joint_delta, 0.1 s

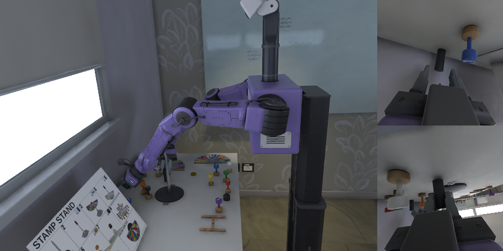R joints 73 40 70 69 -13 -55 94, 545 -124 52, -2 77 -64, -100 -2 1, 26. L joints 97 -11 15 60 -102 -39 -46, 716 122 81, 74 21 -64, -28 96 0, 49. Torso joints 833. Base. Camera 185 1148 730, 17 -94 -31, -99 -15 -7

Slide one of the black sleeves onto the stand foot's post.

R544530502565468502548474 L500500500501499500502500 B500500500
